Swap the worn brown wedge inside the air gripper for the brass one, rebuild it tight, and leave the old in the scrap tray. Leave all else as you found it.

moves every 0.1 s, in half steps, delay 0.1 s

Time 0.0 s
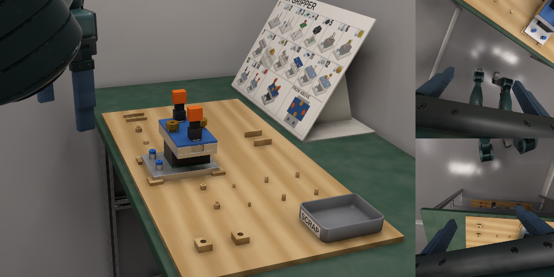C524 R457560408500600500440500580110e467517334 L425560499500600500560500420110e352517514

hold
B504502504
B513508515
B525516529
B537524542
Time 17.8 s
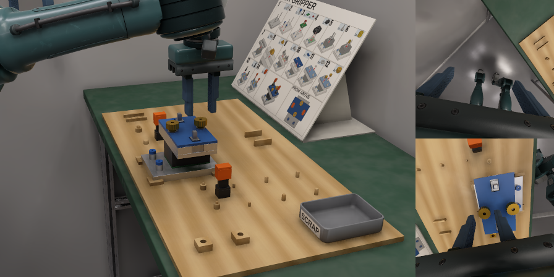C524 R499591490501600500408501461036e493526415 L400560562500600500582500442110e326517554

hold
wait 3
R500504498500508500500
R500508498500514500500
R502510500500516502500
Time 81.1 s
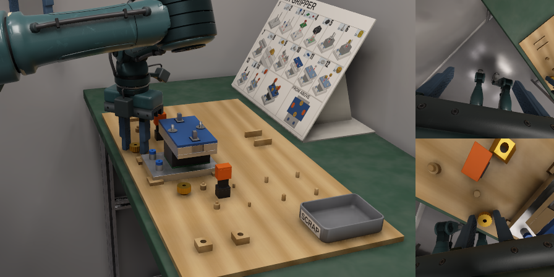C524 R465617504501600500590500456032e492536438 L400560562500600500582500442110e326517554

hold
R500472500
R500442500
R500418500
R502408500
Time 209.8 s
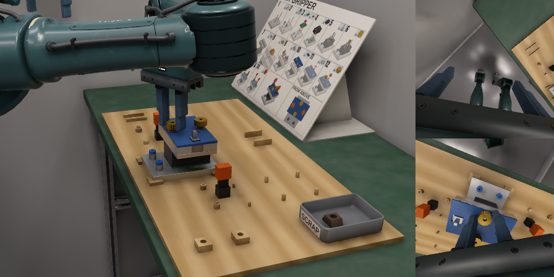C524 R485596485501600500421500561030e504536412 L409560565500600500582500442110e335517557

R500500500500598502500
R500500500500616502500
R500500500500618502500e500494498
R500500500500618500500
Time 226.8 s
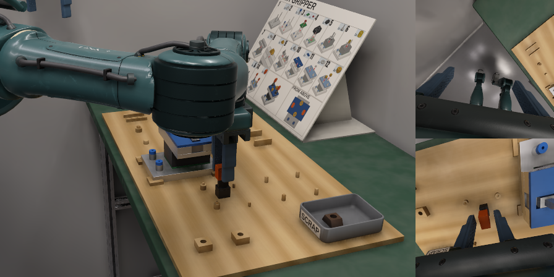C524 R509609459500600500466500594034e497545384 L409560565500600500582500442110e335517557

R500538500
R500524500
R500514500
hold
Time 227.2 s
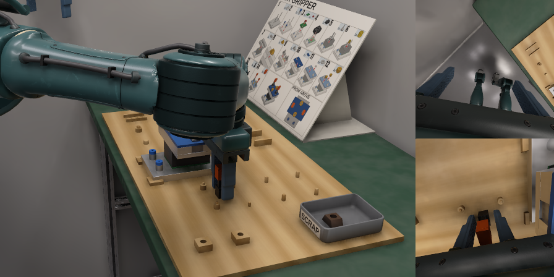C524 R509617459500600500466500594034e498546385 L410560565500600500582500442110e335517557

hold
R500500500500500500476
hold
hold
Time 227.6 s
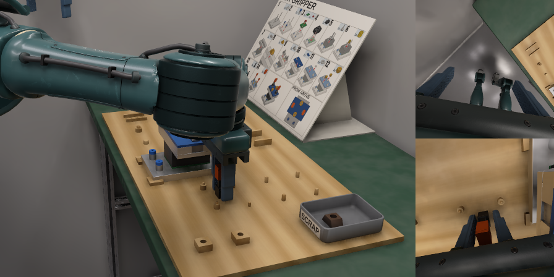C524 R509617459500600500466500594026e498546385 L409560565500600500582500442110e335517557

hold
hold
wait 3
R500480500
R500460500
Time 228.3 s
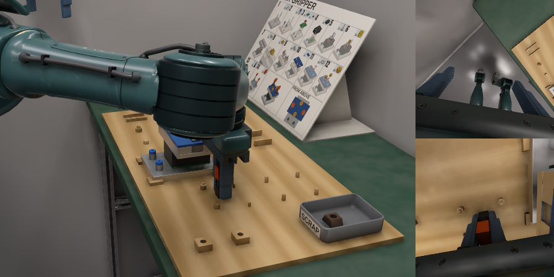C524 R509617459500600500466500594017e498546385 L409560565500600500582500442110e335517557

R500446500
R500440500
R500448500
R500462500
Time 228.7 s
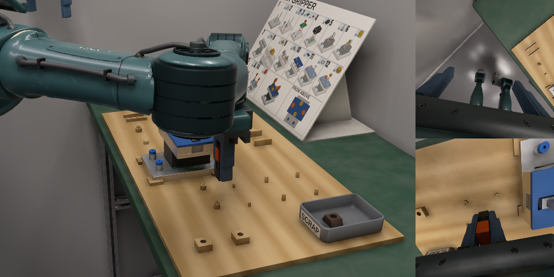C524 R509607459500600501466499594017e497545384 L409560565500600500582500442110e335517557

R500482500
R500494500
hold
hold
R488484522
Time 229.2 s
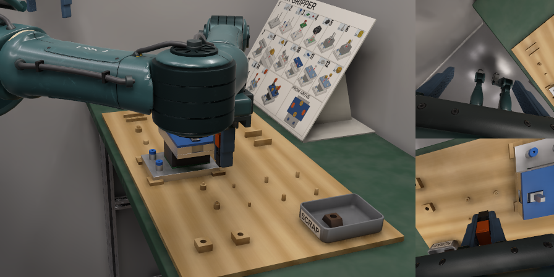C524 R509602459500600500466500594017e497544384 L410560565500600500582500442110e335517557

R476468547
R465458567
R462454572
R468460560500502500500
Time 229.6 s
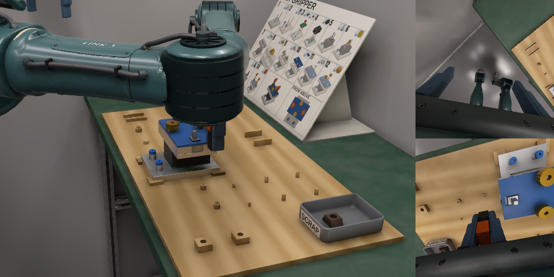C524 R504596467500600500466500594017e500543392 L409560565500600500582500442110e335517557

R475470545
R486484525
R495494509
hold
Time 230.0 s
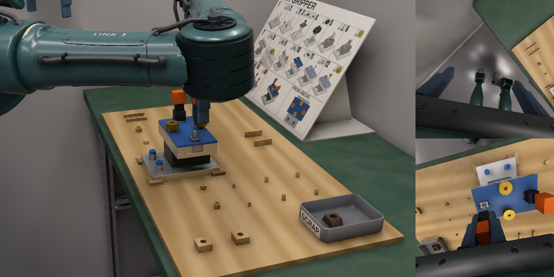C524 R498589477500600500467500594017e503541402 L409560565500600500582500442110e335516557

hold
R489512498
R481524495
R487528494
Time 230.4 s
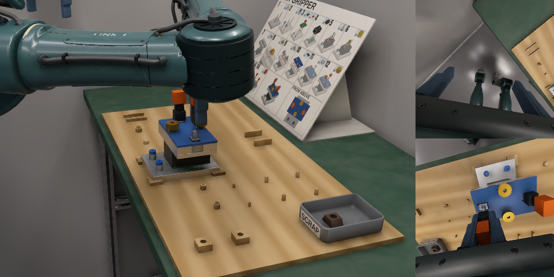C524 R497591477500600500467500594017e503541402 L410560565500600500582500442110e335516557

R495524497
R498514500
hold
R500500500
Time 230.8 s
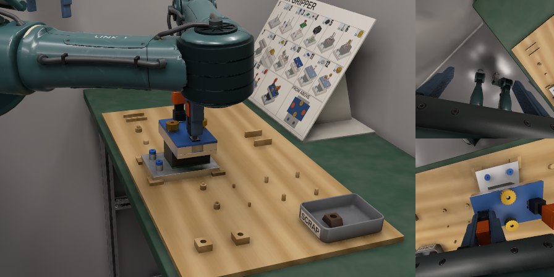C524 R496595477500600500467500594017e503542401 L410560565500600500582500442110e335517557

hold
R500502500
R500508500
R500516500
R500516500
R500514500
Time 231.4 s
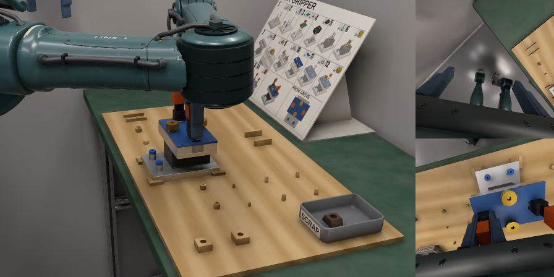C524 R496597477500600500467500594017e503543401 L409560565500600500582500442110e335517557

R500520500
R500524500
hold
hold
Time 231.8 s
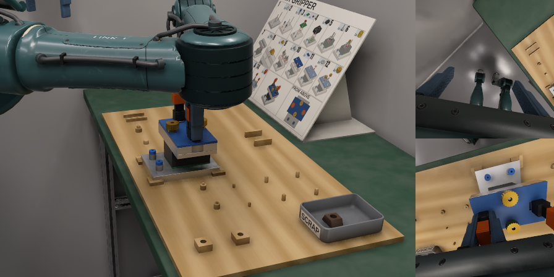C524 R496597477501600501467500594017e503543401 L409560564500600500582500442110e335516557

hold
R500516500
R500510500
R500502500
R500498500
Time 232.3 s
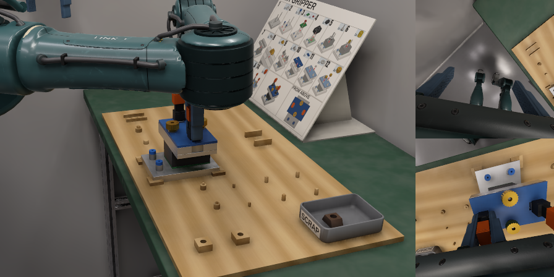C524 R496597477500600500467500594017e503543401 L409560565500600500582500442110e335517557

R500496500
hold
hold
hold
R500498500500500500517
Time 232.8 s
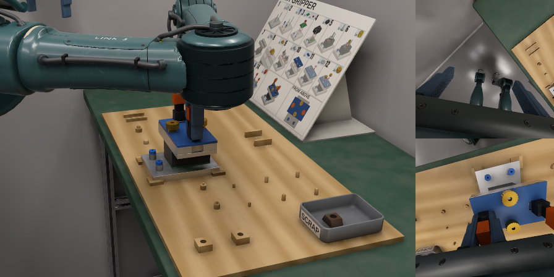C524 R496597477500600500467500594017e503543401 L410560565500600500582500442110e335517557

hold
hold
hold
hold
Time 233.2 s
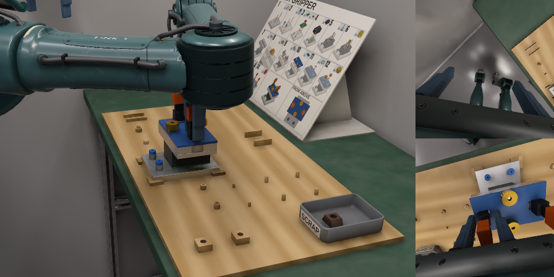C524 R496597477500600500467500594034e503543401 L409560565500600500582500442110e335516557

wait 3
R496472499500500500536
R489442496e498476500
R474422490e498472498
R461418486
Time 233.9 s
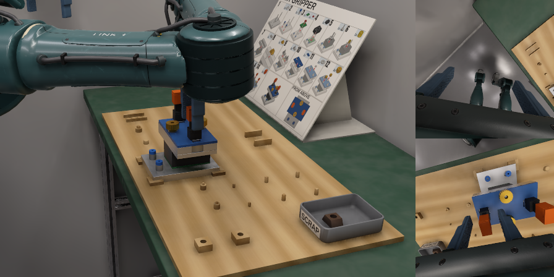C524 R494588476500600501467500594053e503541401 L410560565500600500582500442110e335517557

R450420482
R444426479
R448442481
R461458486
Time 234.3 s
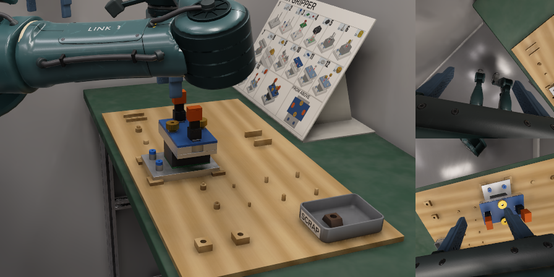C524 R483572472500600501467499594070e502536401 L409560565500600500582500442110e335517557

R479480494
R493494497
hold
hold
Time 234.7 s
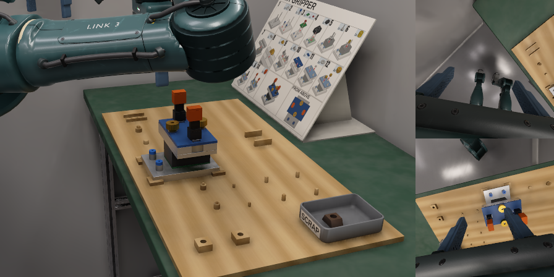C524 R479568471500600500467500594070e502534402 L410560565500600500582500442110e335517557

hold
hold
hold
hold
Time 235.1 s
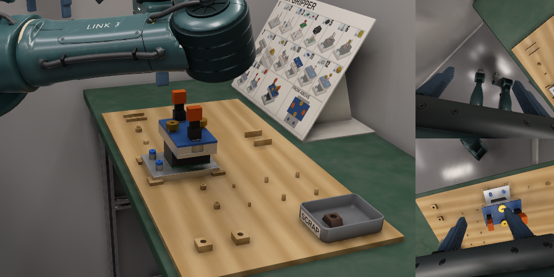C524 R479568471500600500467500594070e502534402 L410560565500600500582500442110e335517557

hold
hold
hold
hold
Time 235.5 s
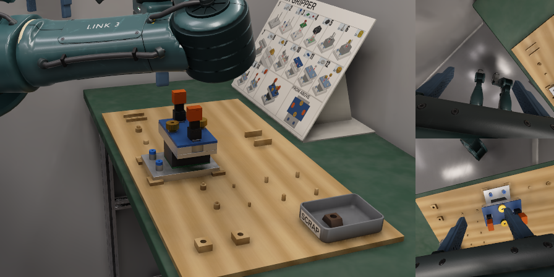C524 R479568471500600500467500594070e502534402 L409560565500600500582500442110e335517557

done
